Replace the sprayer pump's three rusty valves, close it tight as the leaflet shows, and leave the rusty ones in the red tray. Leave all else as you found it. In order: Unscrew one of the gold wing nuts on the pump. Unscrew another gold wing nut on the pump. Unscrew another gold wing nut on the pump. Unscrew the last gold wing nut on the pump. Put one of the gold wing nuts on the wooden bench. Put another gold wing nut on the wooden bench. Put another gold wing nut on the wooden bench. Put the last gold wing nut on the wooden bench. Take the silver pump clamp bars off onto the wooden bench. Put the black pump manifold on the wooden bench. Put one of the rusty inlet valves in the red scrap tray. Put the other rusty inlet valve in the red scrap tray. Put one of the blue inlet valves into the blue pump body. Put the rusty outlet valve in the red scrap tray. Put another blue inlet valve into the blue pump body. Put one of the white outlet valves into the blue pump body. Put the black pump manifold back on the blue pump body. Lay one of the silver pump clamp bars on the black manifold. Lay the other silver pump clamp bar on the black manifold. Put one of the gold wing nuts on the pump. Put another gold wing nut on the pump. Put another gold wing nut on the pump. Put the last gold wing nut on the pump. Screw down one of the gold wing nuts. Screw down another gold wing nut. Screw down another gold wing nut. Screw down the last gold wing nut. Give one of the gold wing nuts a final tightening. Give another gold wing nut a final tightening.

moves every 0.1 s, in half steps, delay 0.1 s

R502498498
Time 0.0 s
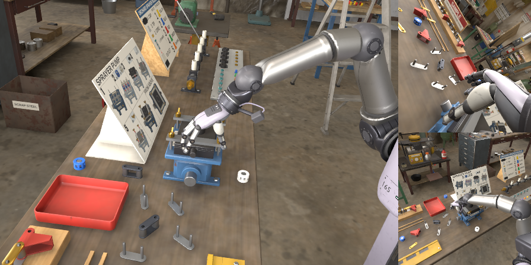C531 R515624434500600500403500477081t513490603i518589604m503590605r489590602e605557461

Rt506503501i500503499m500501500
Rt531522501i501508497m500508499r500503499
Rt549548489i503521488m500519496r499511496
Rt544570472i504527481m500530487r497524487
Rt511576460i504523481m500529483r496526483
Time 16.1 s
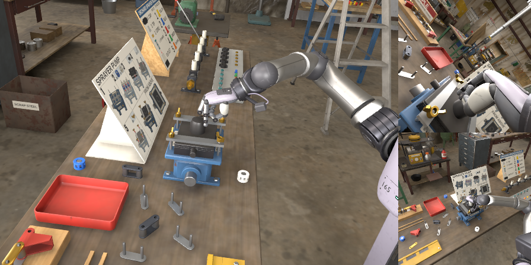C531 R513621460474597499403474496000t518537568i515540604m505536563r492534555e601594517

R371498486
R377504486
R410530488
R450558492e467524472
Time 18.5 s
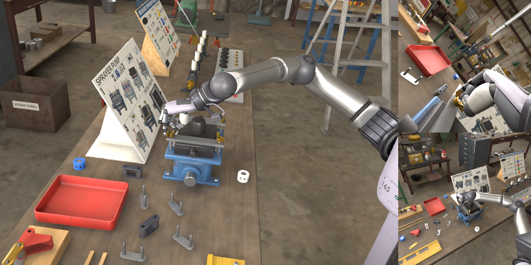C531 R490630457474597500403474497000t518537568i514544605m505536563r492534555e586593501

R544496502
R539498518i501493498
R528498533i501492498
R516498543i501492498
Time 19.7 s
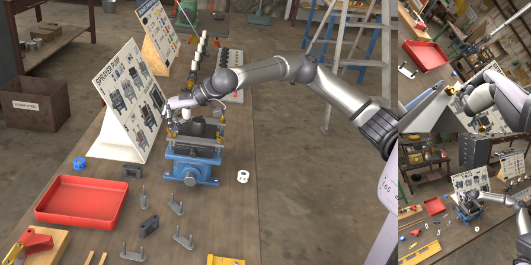C531 R490629464474597499403474497000t518537568i515535603m505536563r492534555e589593505

Ri499507502
Ri499507502
Ri499506501
Ri499503501
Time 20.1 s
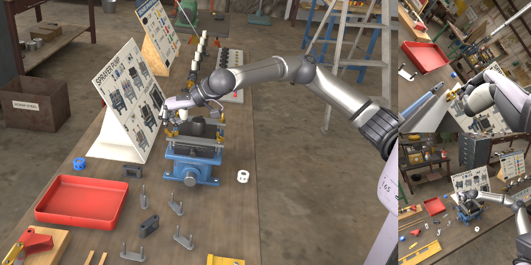C531 R489629463474597499404474497000t518537568i515540604m505536563r492534555e588593503

R500498496i500501500
Ri500498500
R500498490i500497499
R499498478i500497499
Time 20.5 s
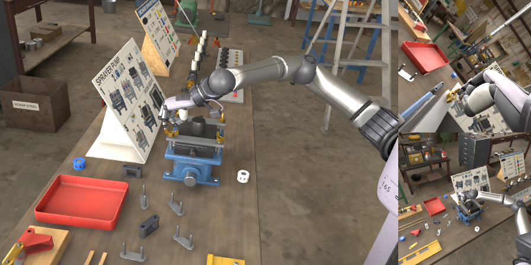C531 R489629463474597499404474497000t518537568i514540604m505536563r492534555e587593503

R504500464i500499500
R512498459i501496498
R524498459i500498499e500498498
R535498470i501497499
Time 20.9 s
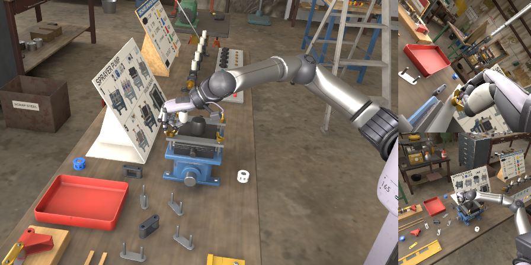C531 R489629458474597499404474497000t518537568i515539604m505536563r492534555e587592501

R541498484i500497499
R544496502i501492497
R539496520i502490496
R528498533i501493497
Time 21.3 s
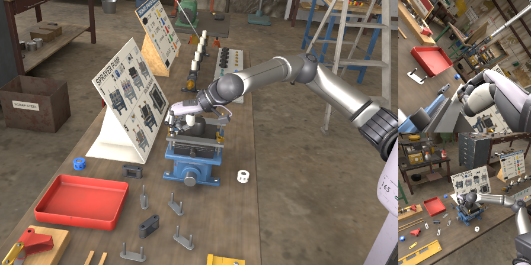C531 R495629456474596499404474497000t518537568i515539604m505536563r492534555e588592503

R514498543i501492496
R498498544
R484498539
R471498529
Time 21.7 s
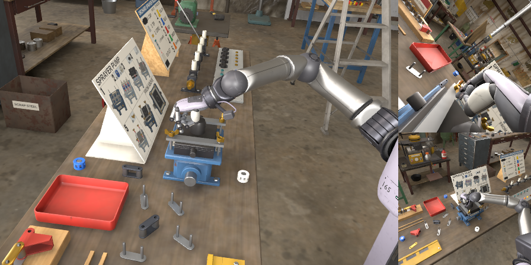C531 R497629462474597499404474497000t518537568i516530600m505536563r492534555e592593508

R463498512i499504502
R462498494i499508504
R467498478i498508504
R476496465
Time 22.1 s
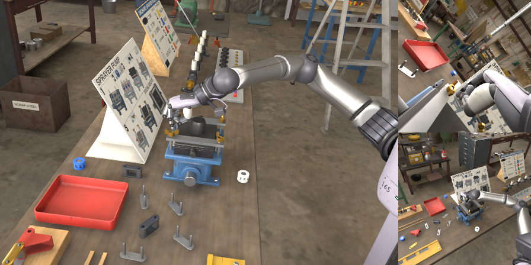C531 R491629465474597499403474497000t518537568i516535602m505536563r492534555e590593506

R488496457
R502496454i500502501
R518496457i500501500e496498494
R532496463i500501500
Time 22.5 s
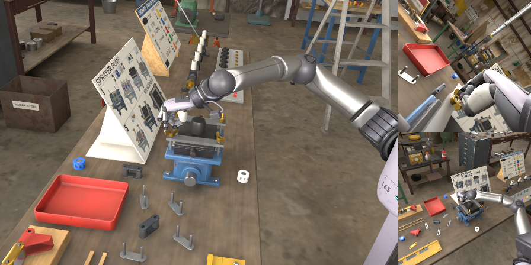C531 R489629459474597499403474497000t518537568i515540605m505536563r492534555e587592501

R539498476
R544498496i500499500
R541496512
R533496530
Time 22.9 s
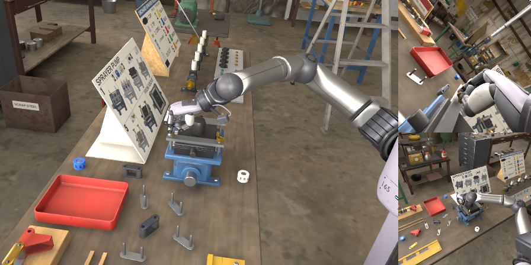C531 R494629456474596499404474497000t518537568i514545606m505536563r492534555e588592503

R520498539i500496499
R506498546i501495498
R490498544i501494498
R476498539
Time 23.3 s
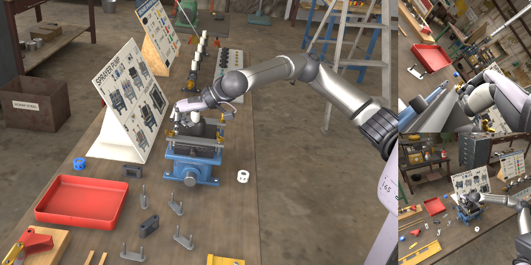C531 R497629461474597499404474496000t518537568i515540604m505536563r492534555e591593508

R465498522
R460498504
R463498484
R469498471i499504502
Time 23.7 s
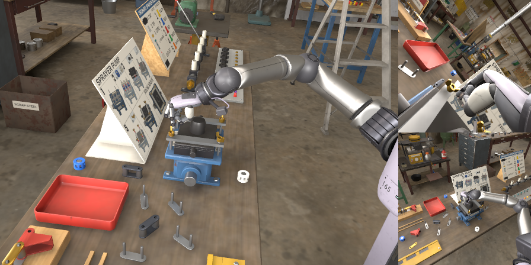C531 R492628465474597499403474497000t518537568i515535602m505536563r492534555e590593507

R480498459i499505502
R494498454i499505502
R510498452
R524498457i499503501
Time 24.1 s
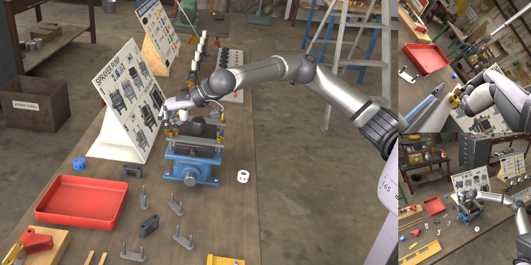C531 R489628460474597499403474497000t518537568i515539604m505536563r492534555e587592502

R535498470i499502500e509500512
R545498488
R544498508
R537498524i500499499
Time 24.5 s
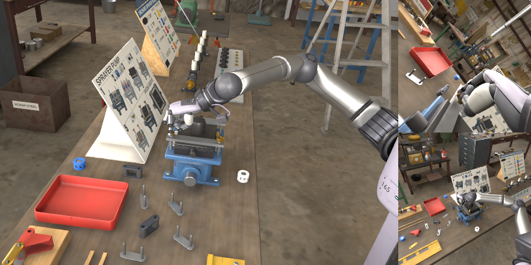C531 R493629456474596499404474497000t518537568i514542605m505536563r492534555e588591502

R524498535
R510498543i500498499
R494496542
R478496537
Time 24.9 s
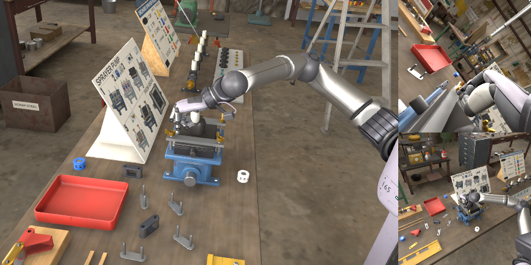C531 R497629460474597499404474496000t518537568i515539604m505536563r492534555e591592507

R473496527i500501500
R479498515i499504501
hold
Ri499505502
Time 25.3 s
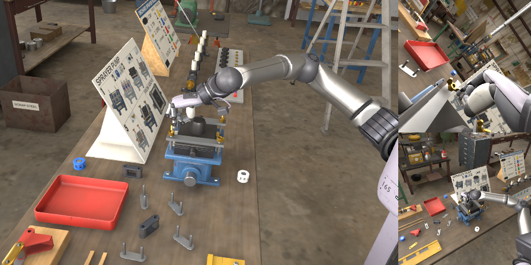C531 R493628465474597499403474497000t518537568i515538604m505536563r492534555e591593507

Ri500502501
hold
hold
hold
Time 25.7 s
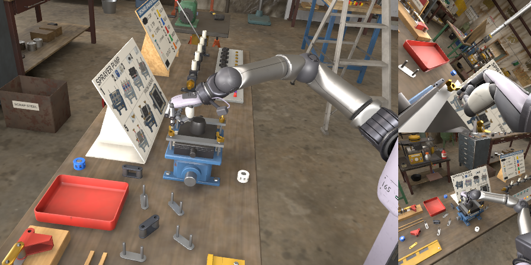C531 R493628465474597499404474497000t518537568i515540605m505536563r492534555e591593507

R506474498
R510452504
R506448538500510500500
R500462580500522500500
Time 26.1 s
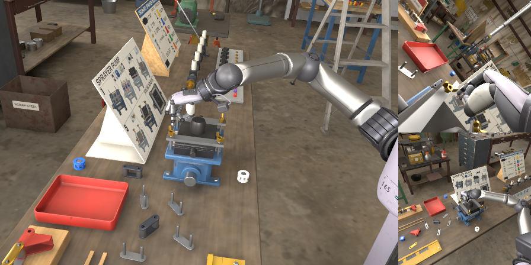C531 R493625465474597499404474497000t518537568i515540605m505536563r492534555e591592507

R495480616500532500500e519512527
R490496628500534500500
R493530600500526500500
R499558556
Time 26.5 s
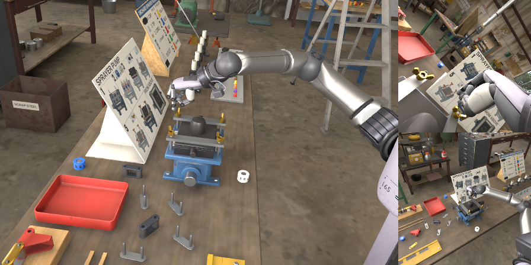C531 R492622482474597503404474512000t518537568i515540605m505536563r492534555e594592510

R511556515
R522536491
R535514486
R540502494
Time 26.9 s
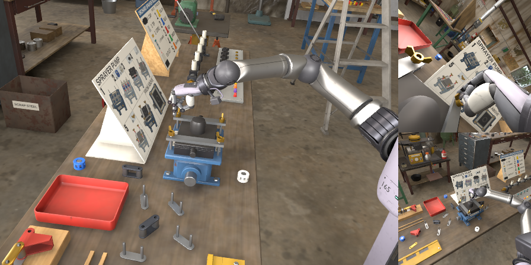C531 R494629486474597504405474516000t518537568i515541605m505536563r492534555e595596513

R542500510
R535500524
R524498537i500496499
R510498543i500495498
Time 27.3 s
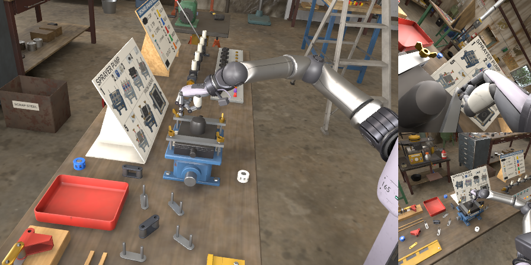C531 R499630487474596504405474516000t518537568i515543606m505536563r492534555e599597517

R494498544
R480498539i500498499
R467498524i500499500
R462498506
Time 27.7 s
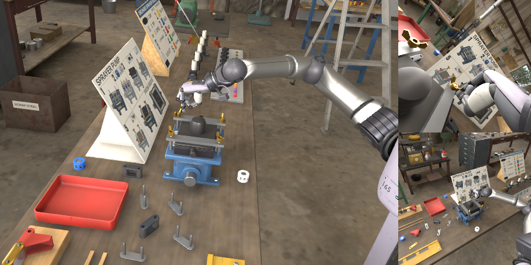C531 R498629494474597504405474516000t518537568i515535603m505536563r492534555e601599519

R461498488i499502501
R465498472i499503501
R476498461i499506502
R490498453
